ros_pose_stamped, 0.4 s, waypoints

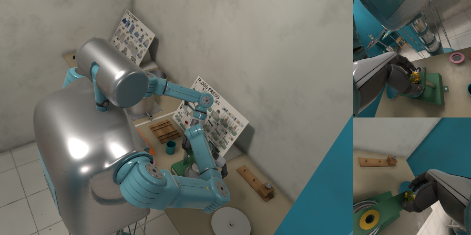R 462 -104 200, 1 0 -100, 52 -85 0, 44, tips 15 17 124, 24 76 125, 6 76 125. L 458 85 199, 0 0 -100, 81 58 0, 44, tips 15 -17 124, 24 -76 125, 6 -76 125. Base. Camera -200 -653 1264, 45 58 -68, 84 -53 10
right_pose: {position: {x: 0.4615, y: -0.1040, z: 0.1998}, orientation: {x: 0.962, y: 0.273, z: 0.003, w: 0.001}}
right_gripper: {position: 0.0441}
right_thumb: {thumb_x: 0.0153, thumb_y: 0.0171, thumb_z: 0.1243}
right_index: {index_x: 0.0237, index_y: 0.0762, index_z: 0.1254}
right_middle: {middle_x: 0.0060, middle_y: 0.0763, middle_z: 0.1254}
left_pose: {position: {x: 0.4584, y: 0.0847, z: 0.1991}, orientation: {x: 0.457, y: 0.889, z: 0.001, w: 0.001}}
left_gripper: {position: 0.0443}
left_thumb: {thumb_x: 0.0154, thumb_y: -0.0170, thumb_z: 0.1244}
left_index: {index_x: 0.0239, index_y: -0.0762, index_z: 0.1254}
left_middle: {middle_x: 0.0060, middle_y: -0.0765, middle_z: 0.1252}
base: {forward: 0.0000, left: 0.0000, turn_left: 0.000}

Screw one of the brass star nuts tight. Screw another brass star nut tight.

right_pose: {position: {x: 0.4614, y: -0.1035, z: 0.1999}, orientation: {x: 0.962, y: 0.273, z: 0.003, w: 0.001}}
right_gripper: {position: 0.0439}
right_thumb: {thumb_x: 0.0157, thumb_y: 0.0175, thumb_z: 0.1243}
right_index: {index_x: 0.0237, index_y: 0.0760, index_z: 0.1254}
right_middle: {middle_x: 0.0059, middle_y: 0.0764, middle_z: 0.1254}
left_pose: {position: {x: 0.4582, y: 0.0857, z: 0.1988}, orientation: {x: 0.186, y: 0.983, z: 0.001, w: 0.003}}
left_thumb: {thumb_x: 0.0153, thumb_y: -0.0166, thumb_z: 0.1244}
left_index: {index_x: 0.0239, index_y: -0.0763, index_z: 0.1254}
left_middle: {middle_x: 0.0060, middle_y: -0.0765, middle_z: 0.1251}
base: {forward: -0.0002, left: 0.0001, turn_left: 0.000}
